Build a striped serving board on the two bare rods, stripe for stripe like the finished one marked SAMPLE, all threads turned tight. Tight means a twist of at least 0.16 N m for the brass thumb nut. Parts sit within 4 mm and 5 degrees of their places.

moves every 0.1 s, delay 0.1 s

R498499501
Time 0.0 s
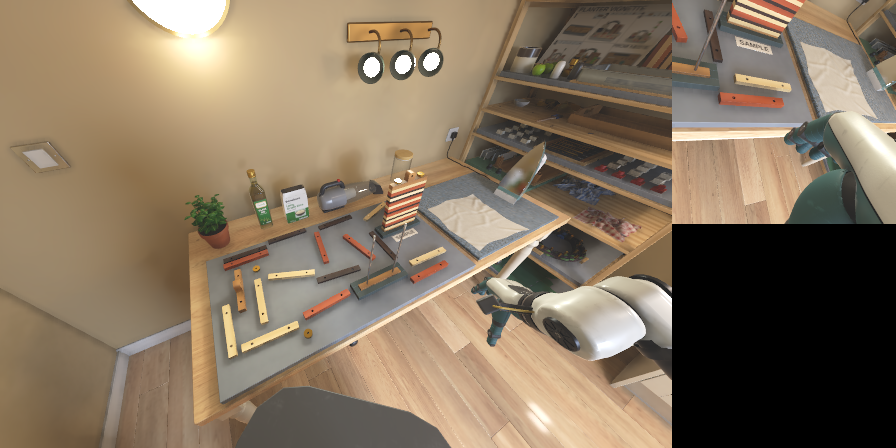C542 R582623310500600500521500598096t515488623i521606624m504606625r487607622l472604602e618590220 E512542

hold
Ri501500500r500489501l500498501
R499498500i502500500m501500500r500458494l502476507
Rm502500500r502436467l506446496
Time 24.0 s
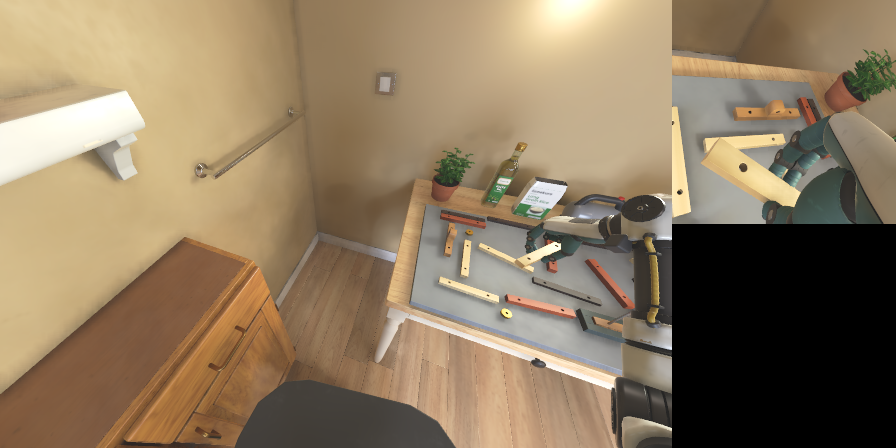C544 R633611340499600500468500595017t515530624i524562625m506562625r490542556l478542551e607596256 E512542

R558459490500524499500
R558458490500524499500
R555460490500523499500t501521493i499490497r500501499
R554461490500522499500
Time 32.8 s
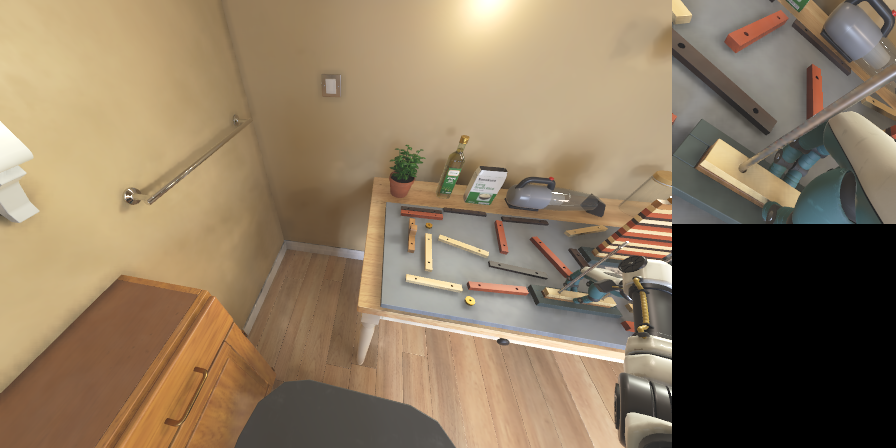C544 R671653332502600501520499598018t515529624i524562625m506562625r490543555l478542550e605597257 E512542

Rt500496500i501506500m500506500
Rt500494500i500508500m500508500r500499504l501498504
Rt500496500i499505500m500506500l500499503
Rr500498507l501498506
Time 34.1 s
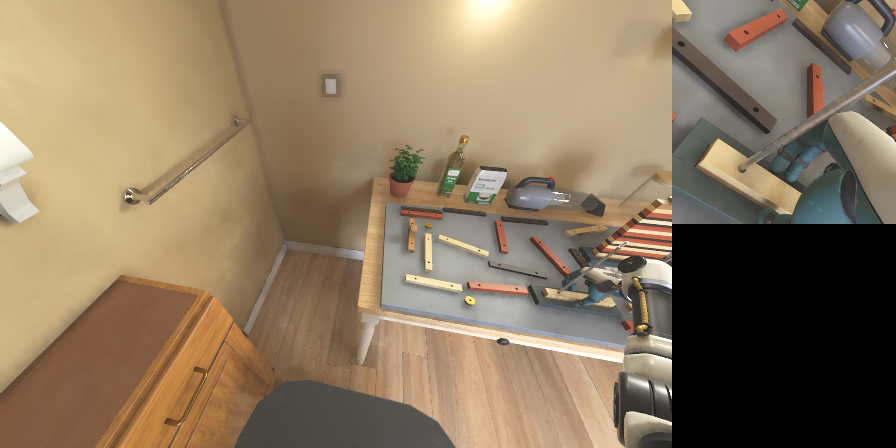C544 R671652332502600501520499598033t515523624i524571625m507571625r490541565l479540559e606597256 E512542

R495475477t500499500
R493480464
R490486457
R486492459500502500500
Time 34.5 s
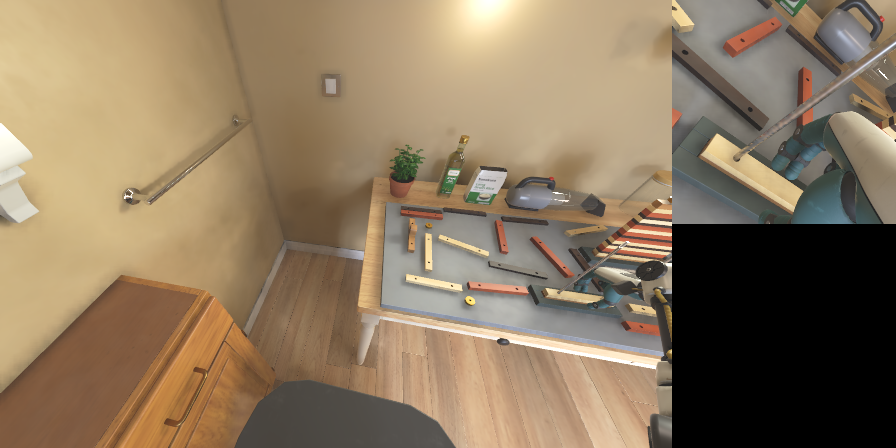C544 R669644323503600501520499598035t515522624i524572625m507572625r490541566l479540559e612598235 E512542

R479498470500505501500
R466500486500509501500
R453499503500511501500
R444496519500511501500
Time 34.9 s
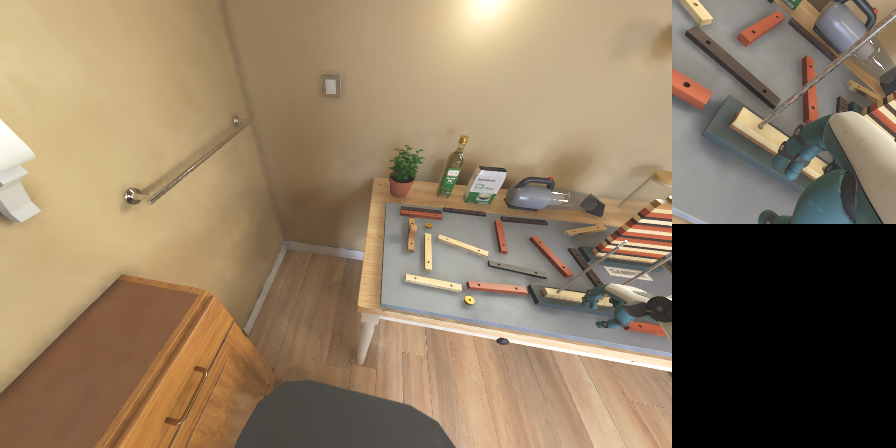C544 R657643314503600500530499595035t515522624i524572625m507572625r490541566l479540559e615594218 E512542

R443492533500508501500
R449493543500505501500
R457499549
R470509553499500501500
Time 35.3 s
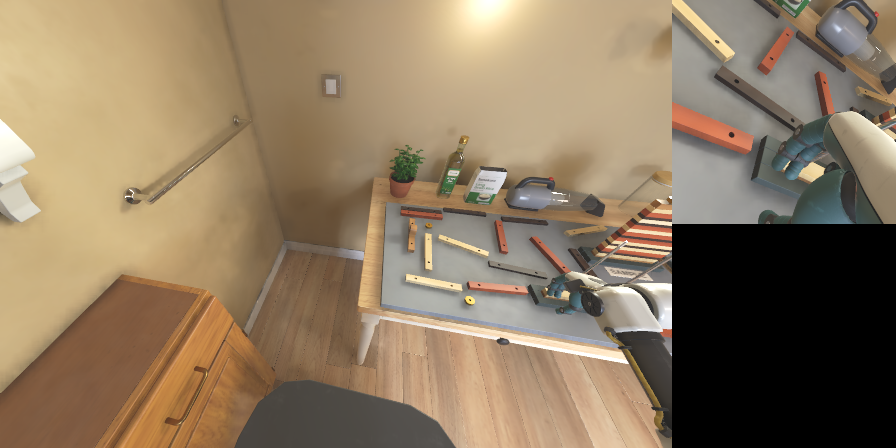C544 R640641326502600501538499593035t515522624i524572625m507572625r490541566l479540559e601612233 E512542

R486517556499498501500
R501519555500497500500
R512515550500496500500
R518509544501496500500
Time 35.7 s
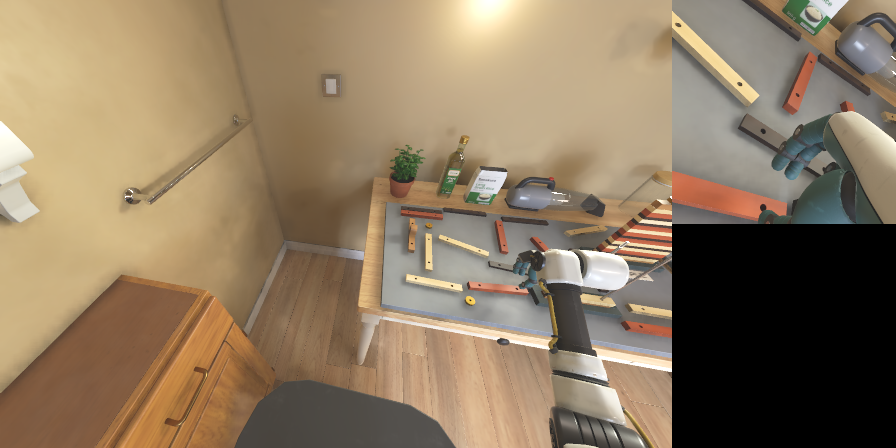C544 R636648347500600499535500594035t515522624i524572625m507572625r490541566l479540559e589613259 E512542

R517503536501496499500
R515500527501497499500
R509498515
R505498504
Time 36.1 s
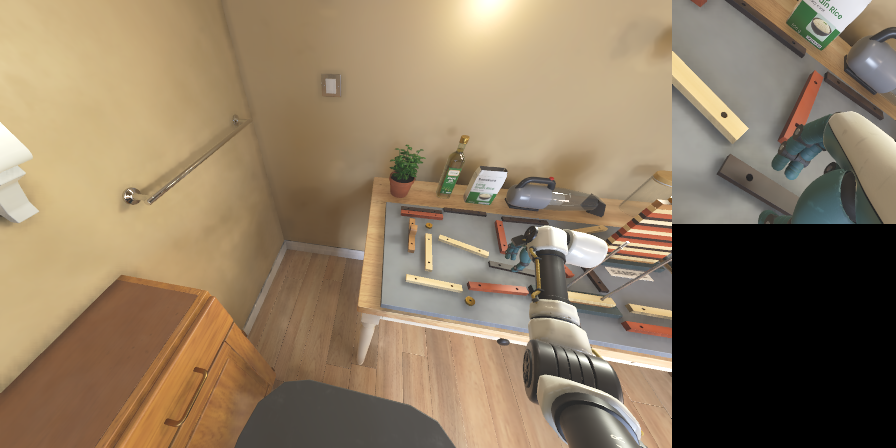C544 R642650361499600500530501595035t515522624i524572625m507572625r490541566l479540559e587602275 E512542

R501499499
hold
hold
R506501498i500499500
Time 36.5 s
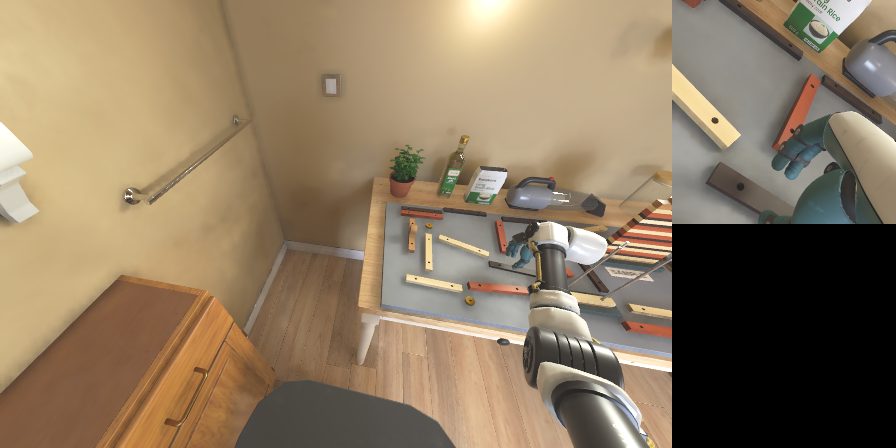C544 R642650362500600500530500595035t515522624i524572625m507572625r490541566l479540559e587602275 E512542

R512504497
R512511496
R506517497
R501519498
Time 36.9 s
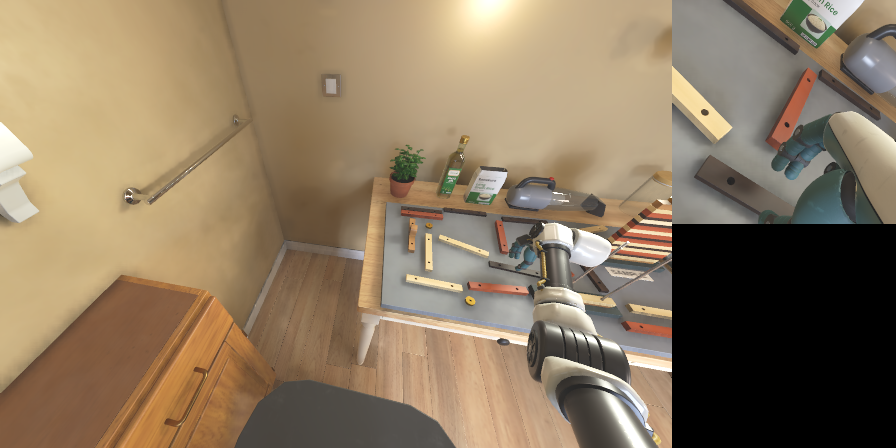C544 R646654361500600500530500595035t515522624i524571625m507572625r490541566l479540559e589598277 E512542

R499514499t500505500i500495500m500494500
R498507499i500491500m500490500
R498502499t500505500i500496500m500495500
Rt500505500i500496500m500495500
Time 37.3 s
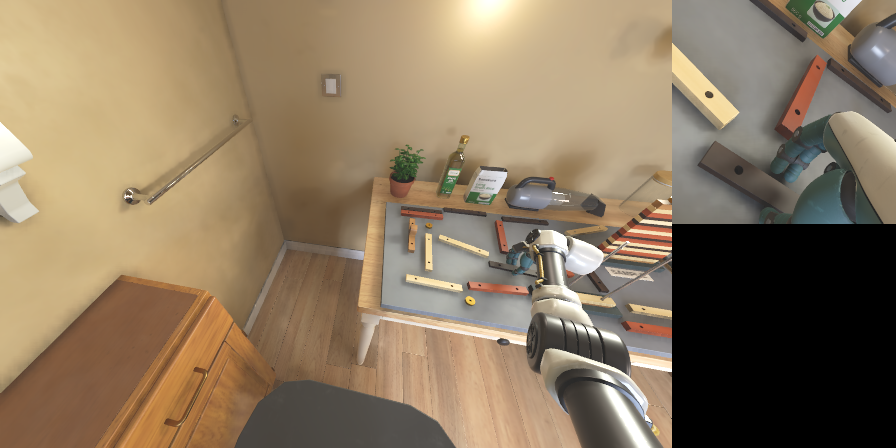C544 R647659361500600500530500595025t515525624i524565625m507565625r490541566l479540559e588596279 E512542

Rt500505500i500497500
R499500499t500505500
Rt500506499m500498499
Rt501514496i499495498m499494497r500500498l500500498
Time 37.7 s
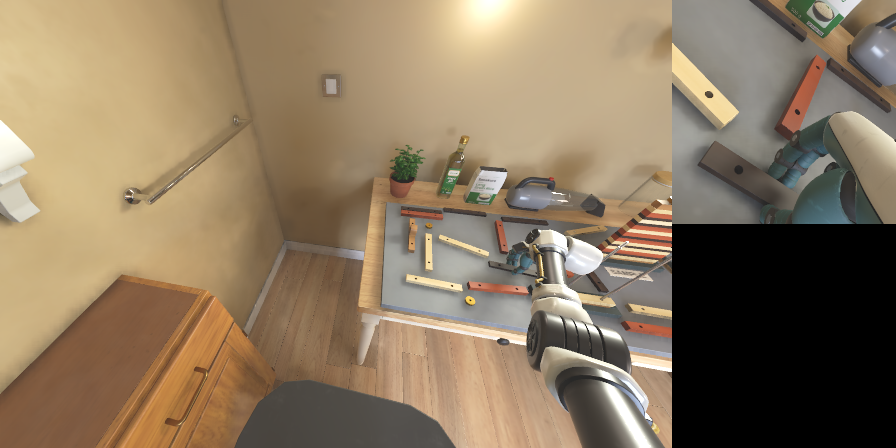C544 R647659361500600500530500595021t515527625i524562625m507563625r490541566l479540559e589595280 E512542

R498500499t502521493i499492497m499491496r500500497
Rt502522493i499491497m499490496l501500497
Ri499490497r500500497
Ri498490497r500500497l501501498
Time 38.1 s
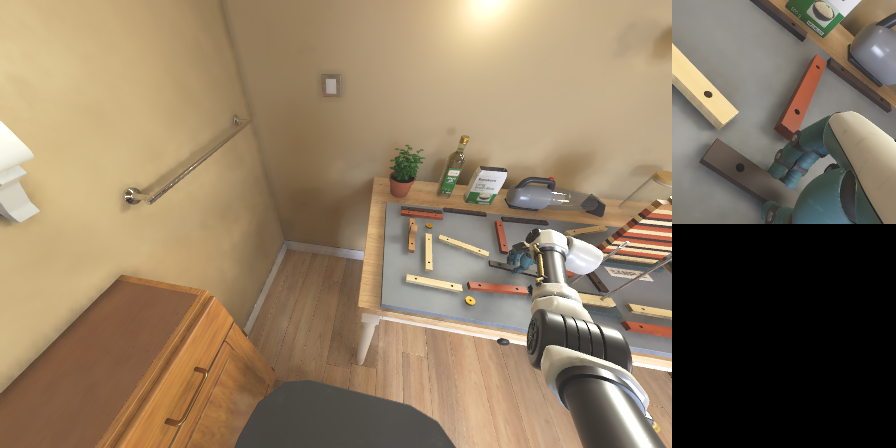C544 R647659361500600500530500595017t515530624i524562625m506561625r490541563l479540557e588595280 E512542

Rl500500498
Rr500500497l500500498
hold
Rt501521493r500501497l500501498
R498492498
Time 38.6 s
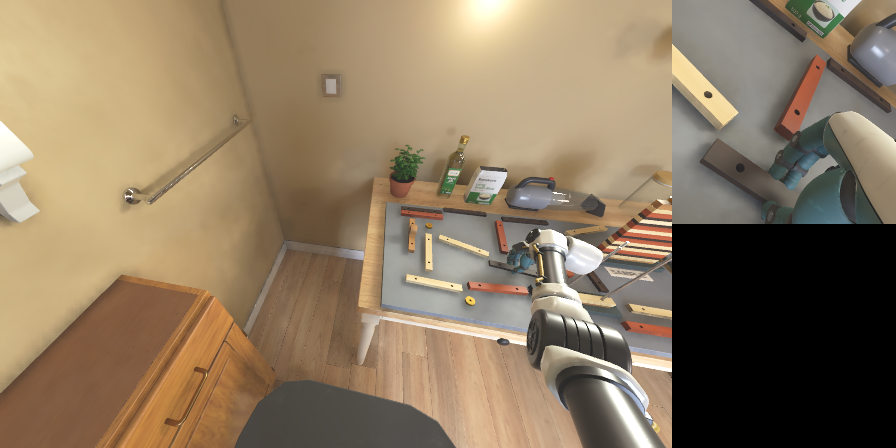C544 R647659361500600500530500595017t515530624i523561625m506561625r490541559l479540554e588595280 E512542

R498480498
R499462498r500501498l500501498
R498444498
R499431497
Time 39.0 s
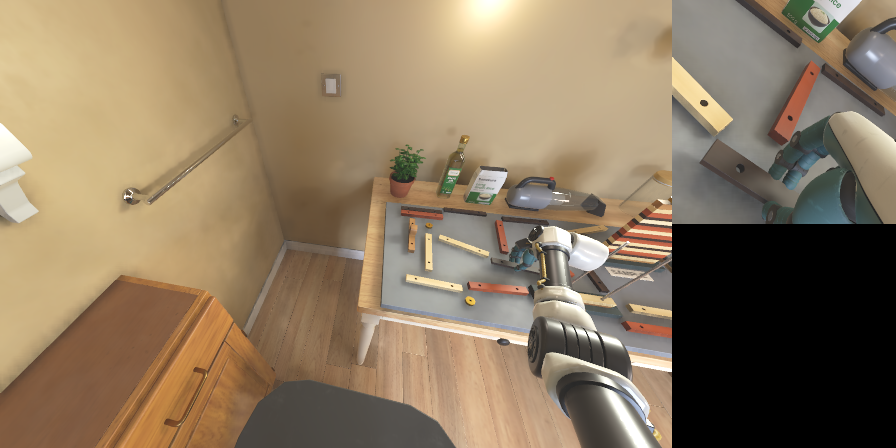C544 R647650361500600500530500595017t515530624i523562625m506561625r490542557l478541552e590599275 E512542

R501425497500499500500
R504423496
R508424494
R515429490500499500500
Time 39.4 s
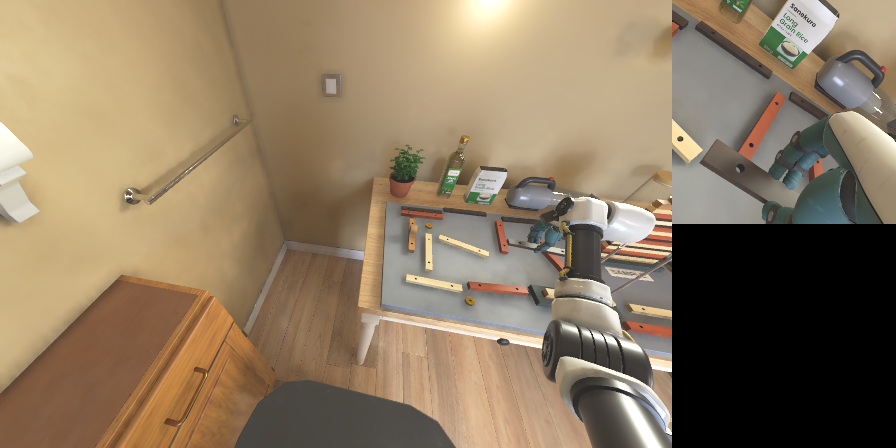C544 R648623360501600500530499595017t515530624i523562625m506561625r490542556l478542551e594593276 E512542

R526436486500498500500
R535446480499497500500
R542453475500497501500
R539459466500497500500
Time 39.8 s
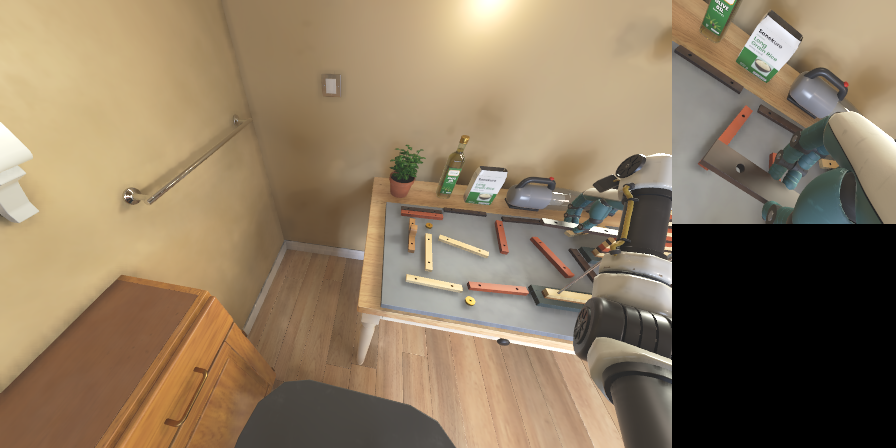C544 R659600354501600500527500596017t515530624i523562625m506561625r490542556l478542551e602576278 E512542

R530462457500496500500
R517469455500495499500
R508477461500495500500
R502487474
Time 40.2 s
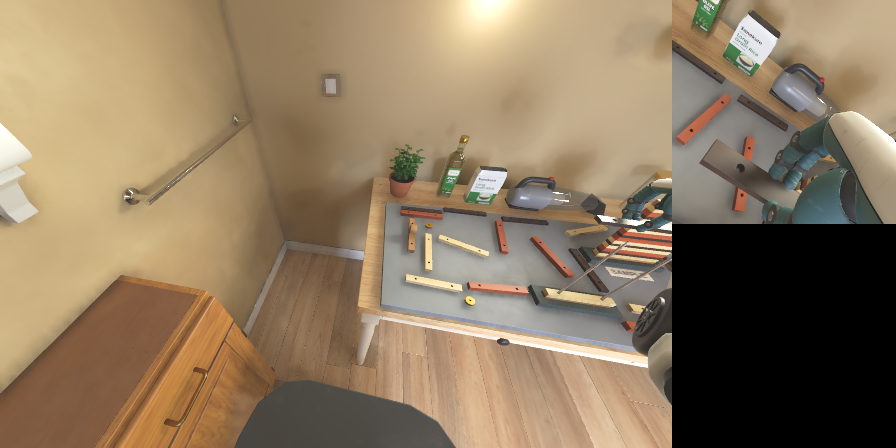C544 R670587339501600500522500598017t515530624i523562625m506561625r490542556l478542551e610572270 E512542

R500494487
R498497496500499500500
hold
R498498499
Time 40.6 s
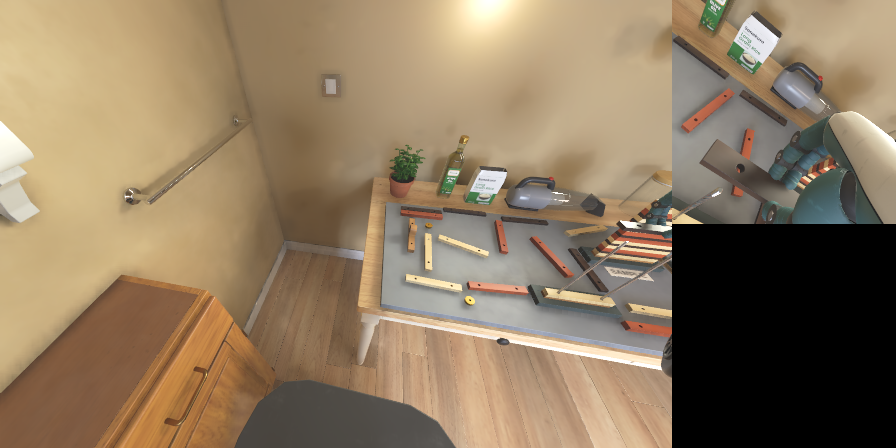C544 R671585335500600500519500598017t515530624i523562625m506561625r490542556l478542551e611572268 E512542

R499500498
R499506494500499500500
R499513490500498501500
R499514492
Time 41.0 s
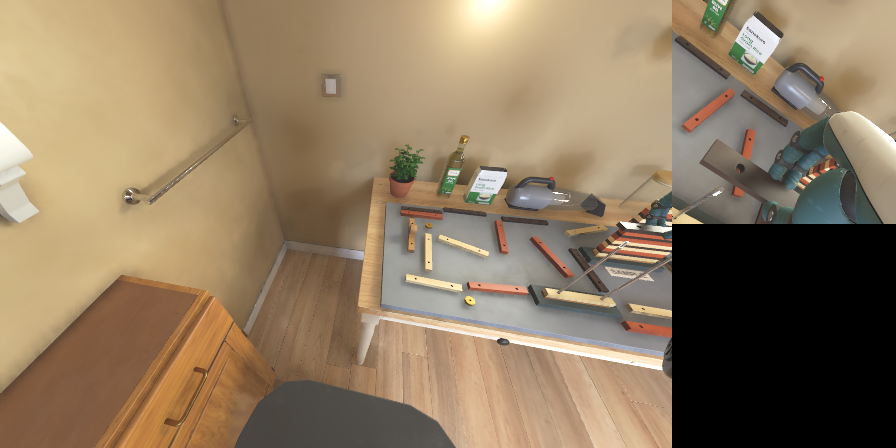C544 R671587334500600500518500598017t515530624i523562625m506561625r490542556l478542551e612574265 E512542

R499512495
R498508499
R498506499
R498505499
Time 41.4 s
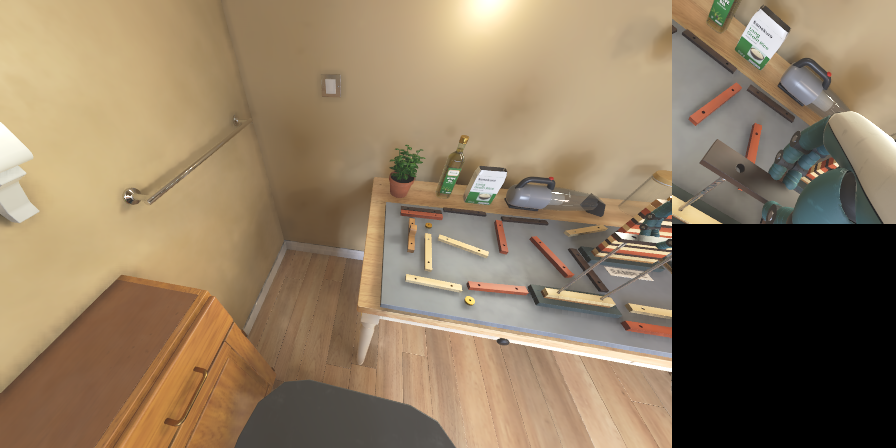C544 R671592333499600500517500598017t515530624i523562625m506561625r490542556l478542551e613577263 E512542

R498505499
hold
R499500499
Rt501520493r499501500
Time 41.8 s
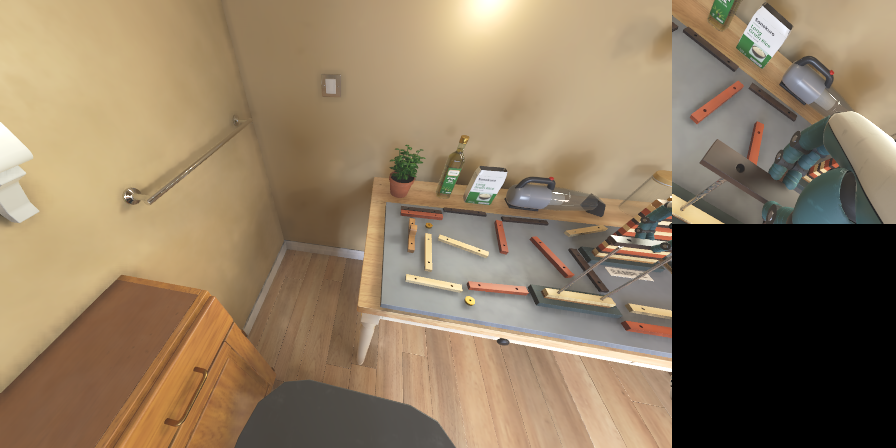C544 R671595333499600500517500598017t515530624i523562625m506561625r490542556l478542551e613577262 E512542

hold
hold
R498498500498500500500
R498502501496499500500
R498517501
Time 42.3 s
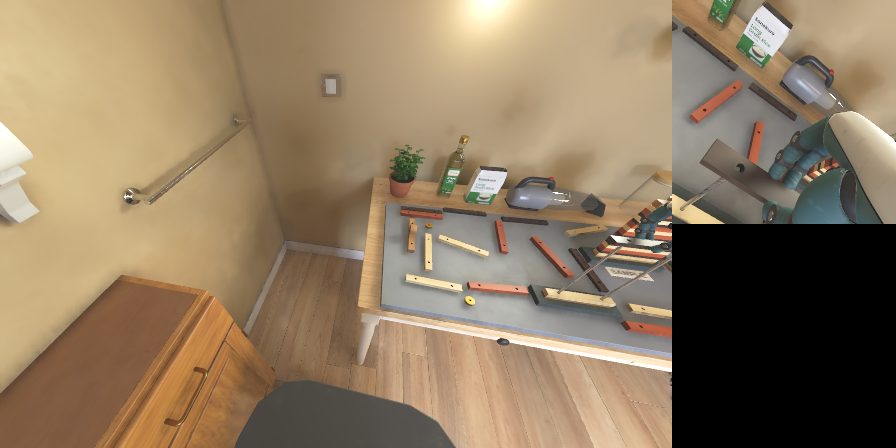C544 R671595333499600498517502598017t515530624i523562625m506561625r489543556l478542551e612576265 E512542

R498532500
R498529498
R499512498
hold
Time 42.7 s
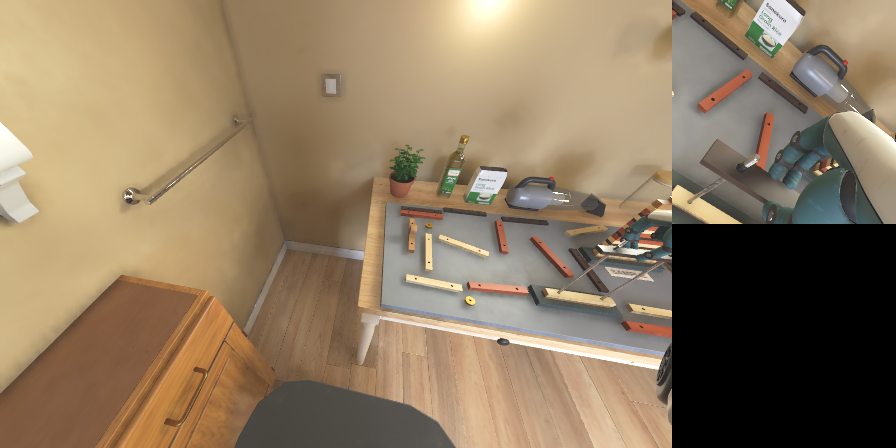C544 R671605333499600496517504599017t515530624i523562625m506561625r489543556l478542551e611580262 E512542

hold
hold
R498510498502500500500
R498523496504501500500
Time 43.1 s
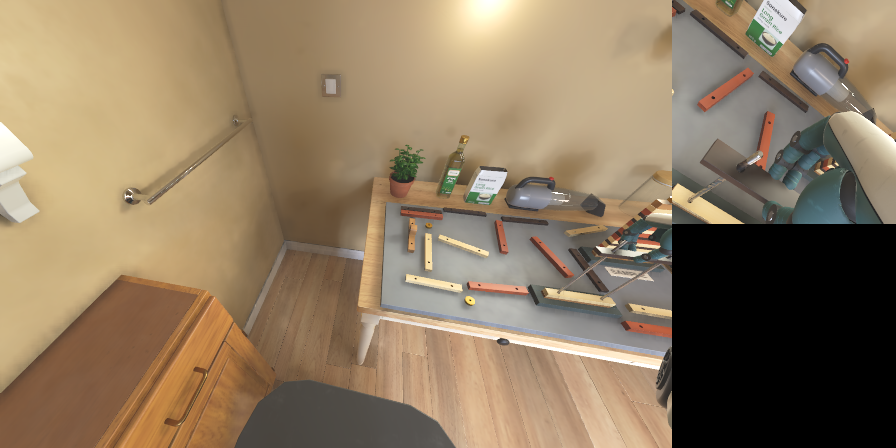C544 R671605333499600497517504599017t515530624i523562625m506561625r489543556l478542551e611581262 E512542

R498534496504501500500
R499535497
R498536499
R498536499t500519494i499489496
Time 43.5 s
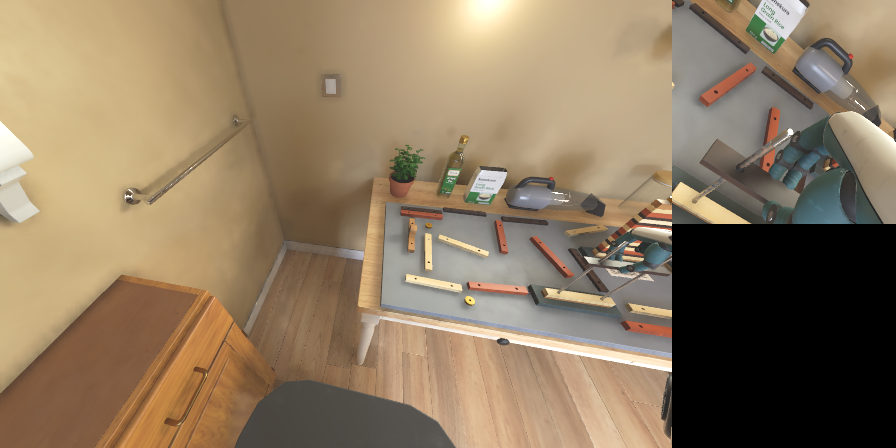C544 R671618333499600501517500598017t515530624i523562625m506561625r489543556l478542551e611588256 E512542

R498537499
R498537499
R499537499
R499535499
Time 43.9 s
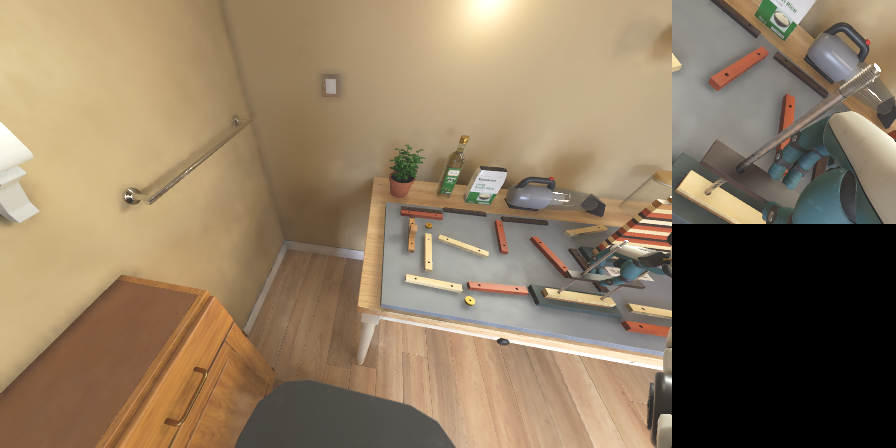C544 R671633333499600501517500598017t514530624i524561625m506561625r489543556l478542551e609592256 E512542

R498534499
R498530499
R498524499
R498516499t500515496i499492498m500493498
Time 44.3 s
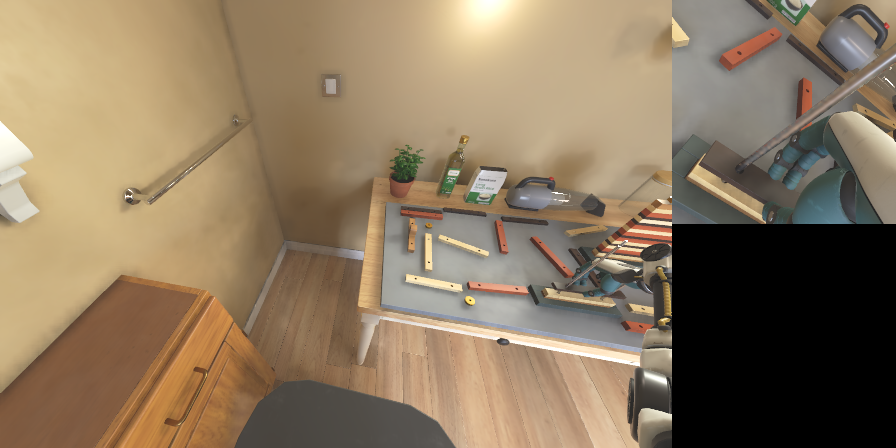C544 R671647333499600501517500598017t514529624i524561625m506561625r489543556l478542551e607594259 E512542

R498507499t500505499i500497499m500498499
R498501499t500499500i500501500m500501500
Rt500497500i500504500m500504500
Rt500496500i500506500m500505500
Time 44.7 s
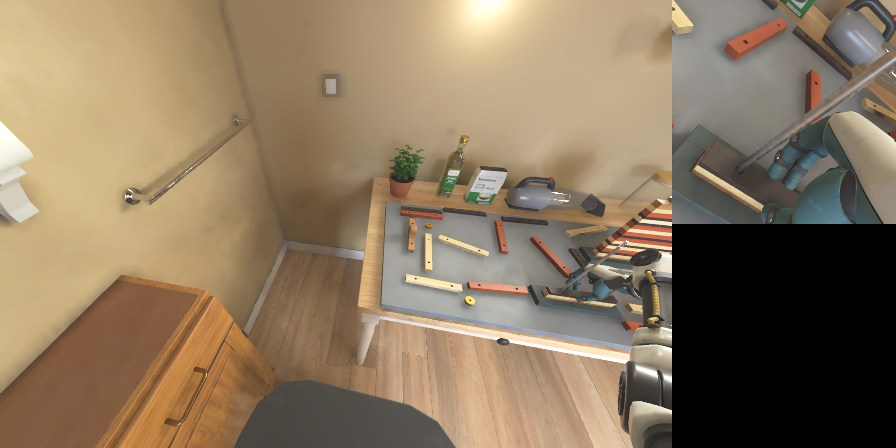C544 R671650333499600501517499598020t515527625i524562625m506562625r489543556l478542551e606593260 E512542

Rt500495499i500508500m500508500r500499502l501498502
Rt500497500i500505500m500506500r500498506l501498505
R498497498r500499504l500499504
Rr500499503l500499503
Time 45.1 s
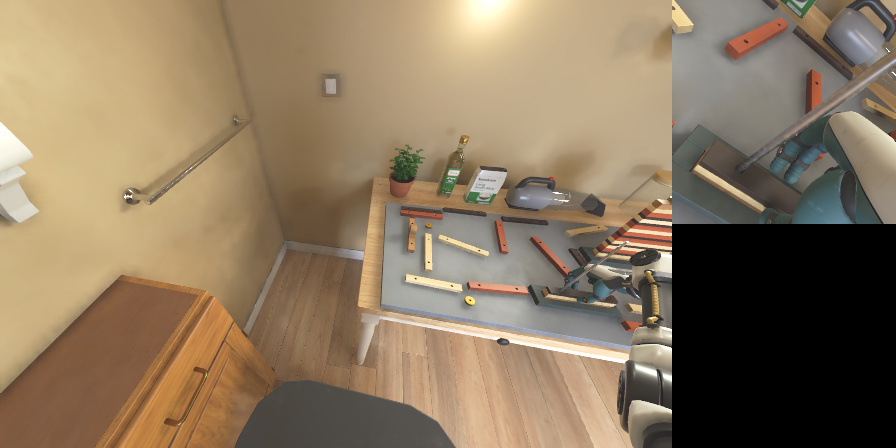C544 R671650333499600501517500598032t514523624i524570625m506570625r490541560l479540554e606594260 E512542

Ri500501500r500500502l500500502
hold
Rr500500502l501500502
Rr500500502
Rr500500502l500500502
Rr500500502l500500502
hold
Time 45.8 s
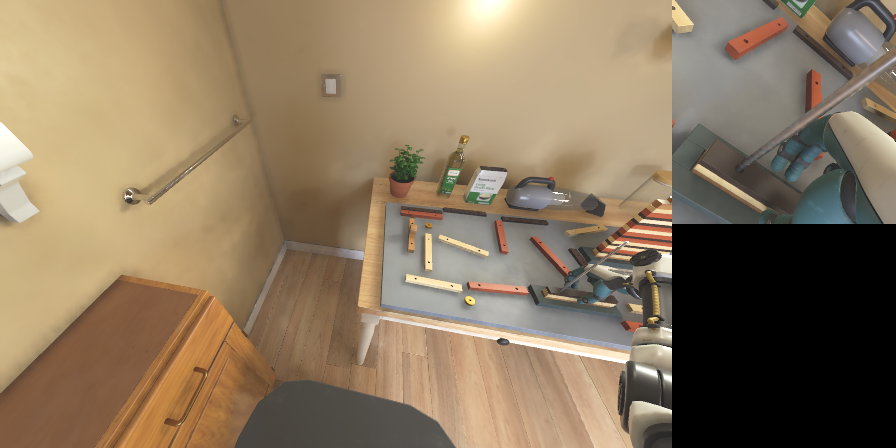C544 R671650333499600501517500598033t514523624i524570625m506570625r490541565l478539559e606594260 E512542

R498497498
Rr500499501
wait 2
R497487497t501499500i500501500m500501500
R497478492
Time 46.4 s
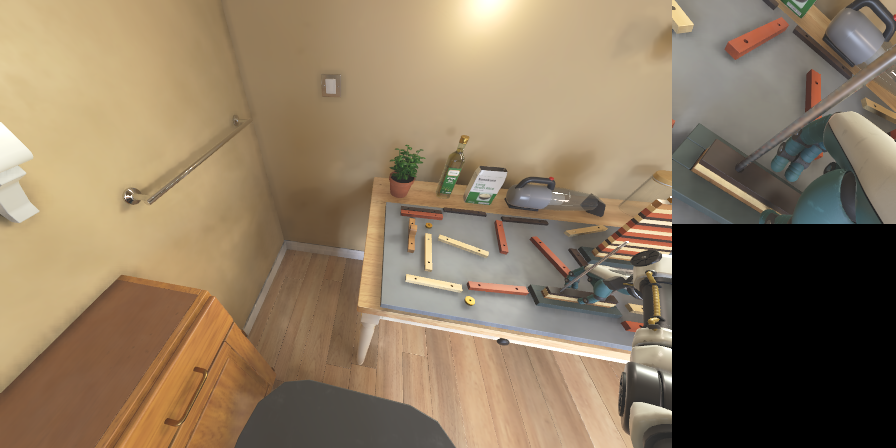C544 R671650332499600501517500598033t514523624i524571625m506570625r490540566l478539560e607594259 E512542

R495474479
R493478466
R490485459
R489490460
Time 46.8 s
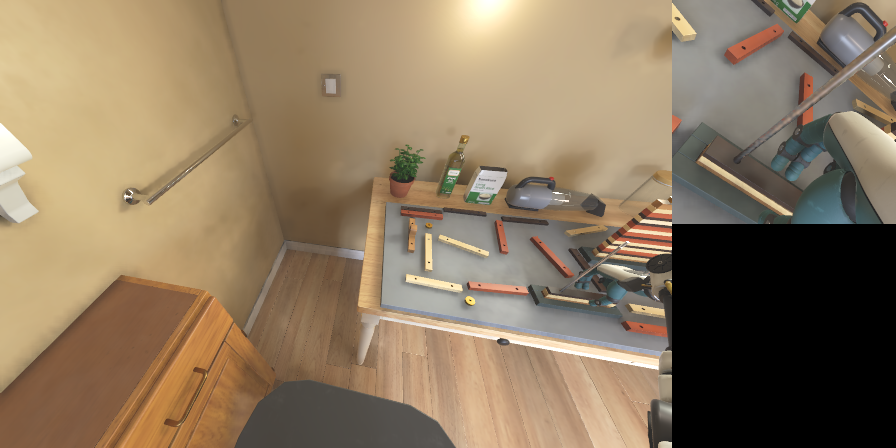C544 R670642324500600501517499598035t515522624i524571625m506571625r490540566l478539560e612597239 E512542

R481498469500502500500
R469504480500506500500
R453506497500509500500
R442502513500512500500
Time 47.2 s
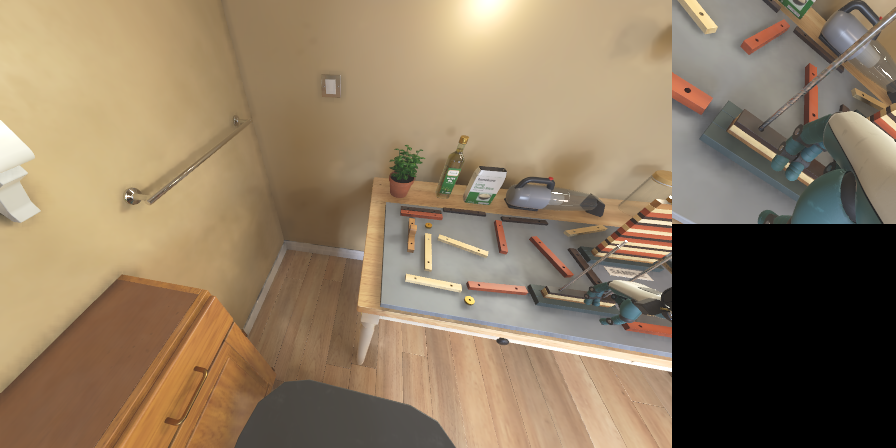C544 R661642314500600500522500598035t515522624i524571625m506571625r490540566l478539560e616592219 E512542

R442498530500515500500
R449495542500517500500
R463498553500517500500
R476505561500516500500
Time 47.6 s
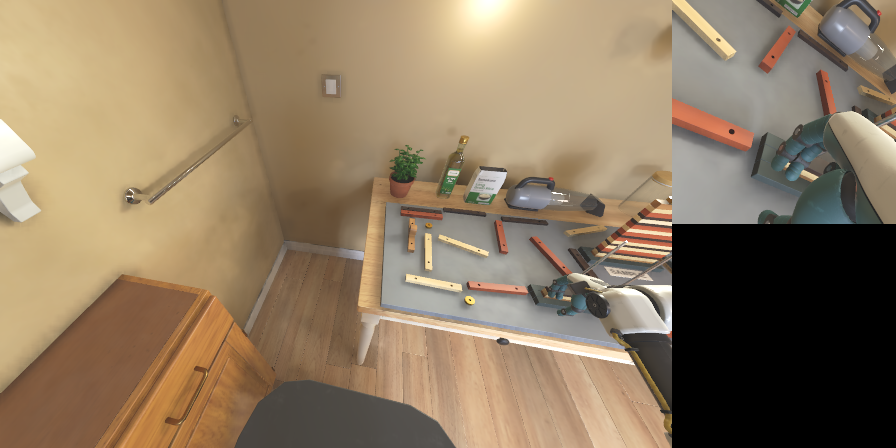C544 R641642326501600501541499591035t515522624i524571625m506571625r490540566l478539560e601612233 E512542

R492512562499512500500
R506515557499507500500
R517514550
R520512538500499499500
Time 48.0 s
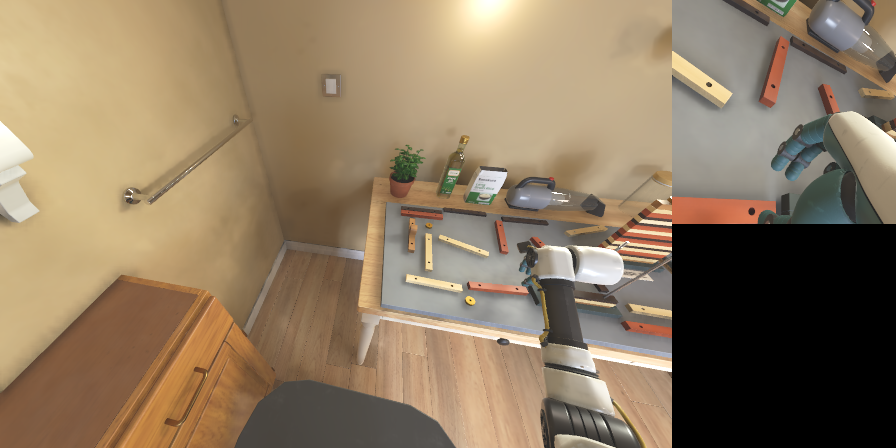C544 R640646348500600500554500584035t515522624i524571625m506571625r490540566l478539560e587613262 E512542

R518508528
R511503514
R504500505
hold
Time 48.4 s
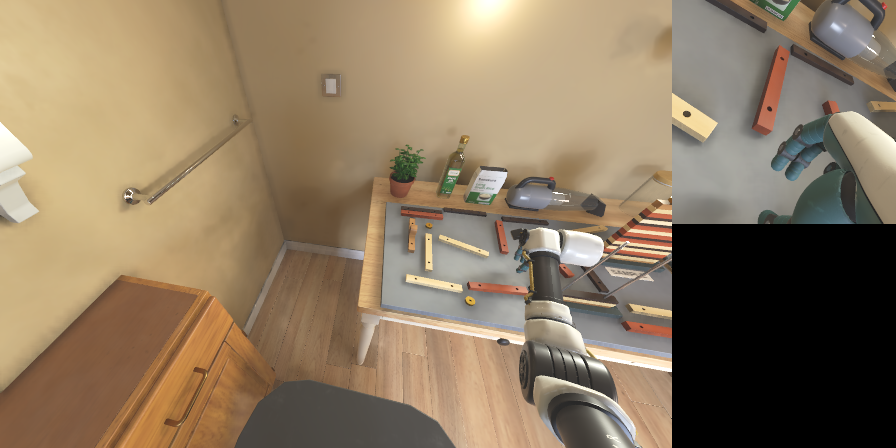C544 R645649358500600500553500585035t515522624i524571625m506571625r490540566l478539560e586606272 E512542

hold
hold
hold
R500499499
R501499499
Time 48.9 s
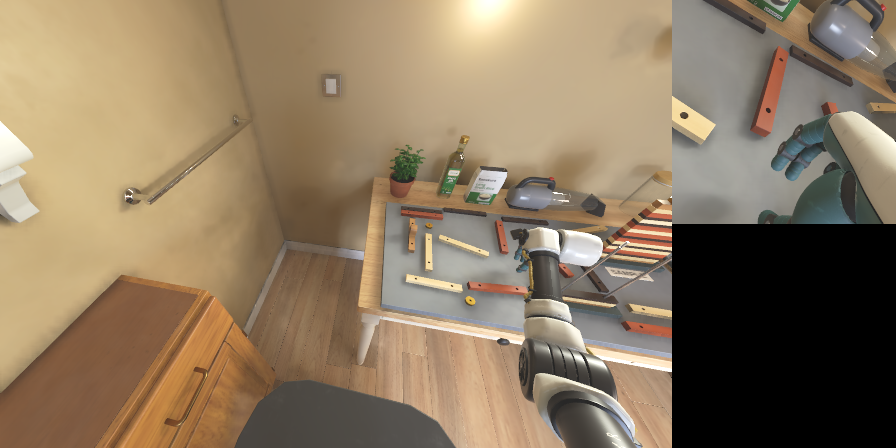C544 R645650358500600500553500585035t515522624i524571625m506571625r490540566l478539560e586606272 E512542

hold
hold
hold
B501500501
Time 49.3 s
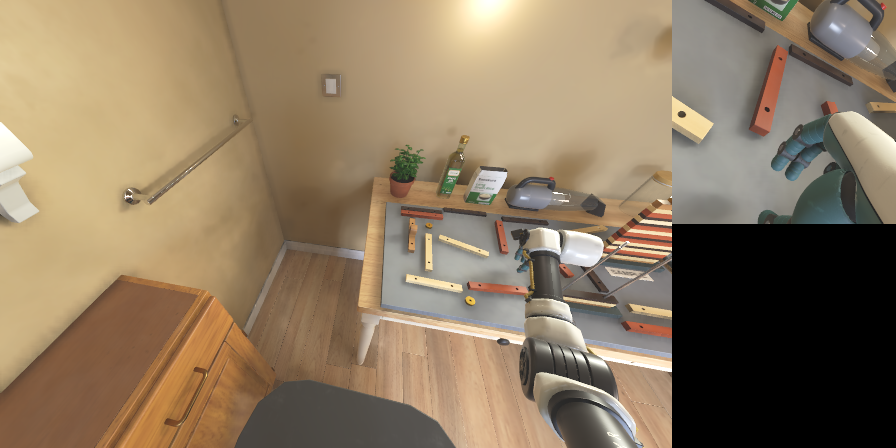C544 R646650358500600500553500585035t515522624i524571625m506571625r490540566l478539560e586605272 E512542

B505501509
B513503524
B522505542
B529507556
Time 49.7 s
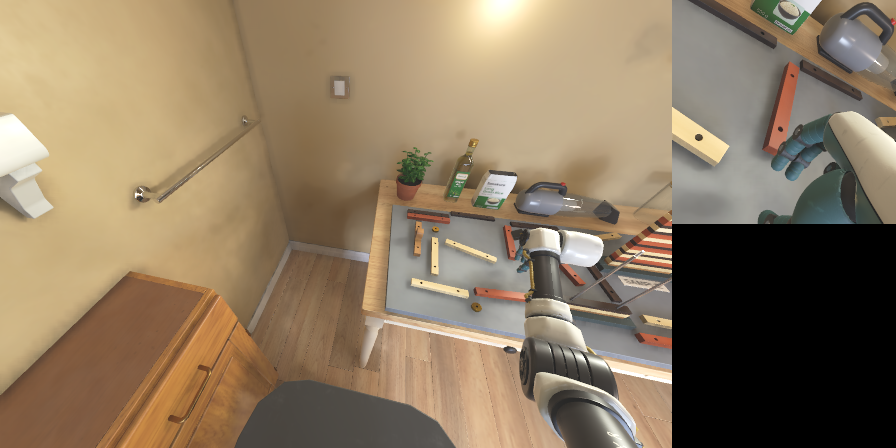C544 R646649359500600501553499585035t515522624i524571625m506571625r490540566l478539560e586606274 E512542

B534508565
B537509569
B535509566
B532509561
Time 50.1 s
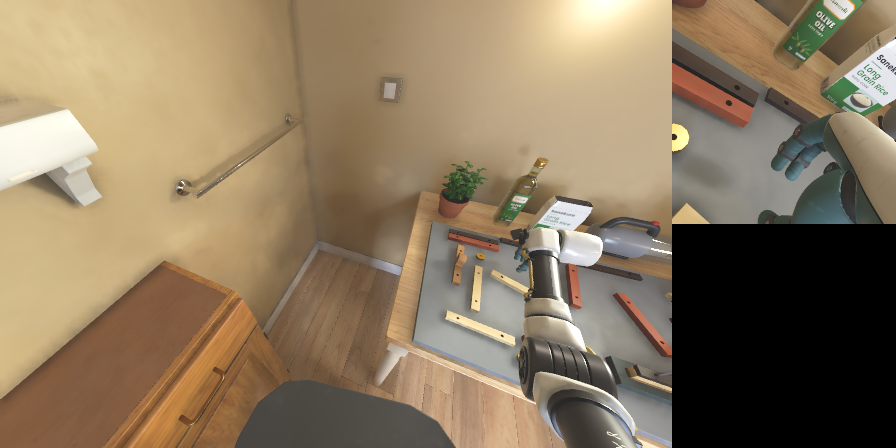C544 R645650358500600500552500585035t515522624i524571625m506571625r490540566l478539560e586605272 E512542

B525506548
B517504532
hold
hold
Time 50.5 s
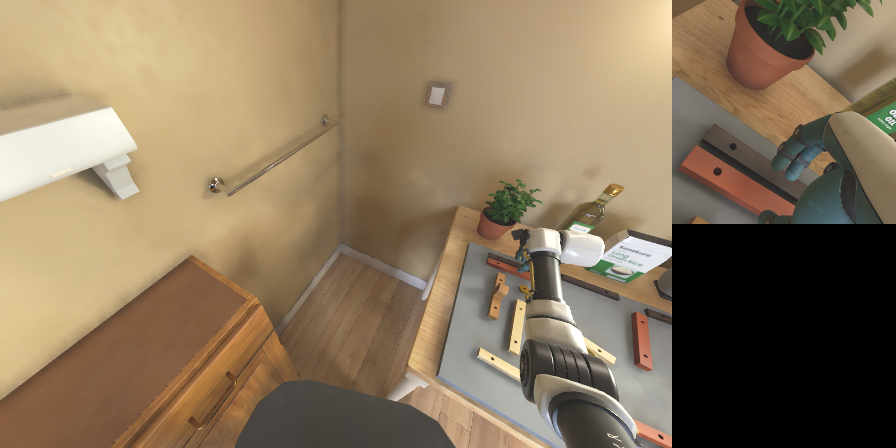C544 R646650356501600499553500585035t515522624i524571625m506571625r490540566l478539560e587606269 E512542

hold
B500500501 E492501
E468505
E435511
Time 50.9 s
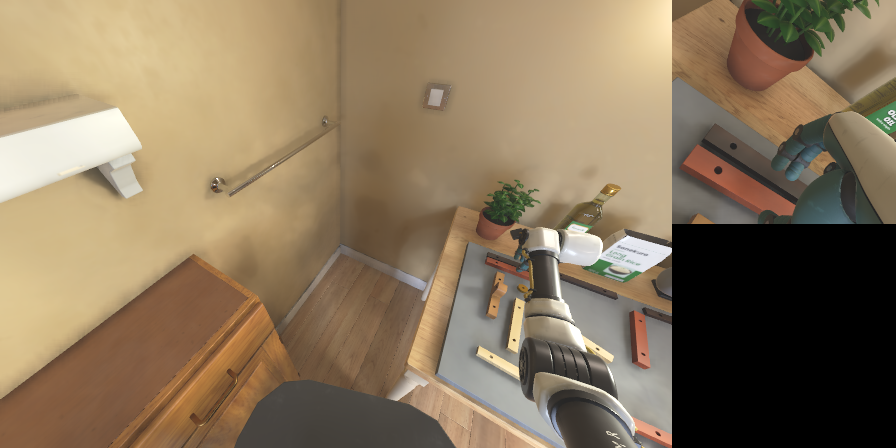C544 R641650363500600500550500587035t515522624i524571625m506571625r490540566l478539560e585605276 E510542

E403516
E383519
E381519
E399516
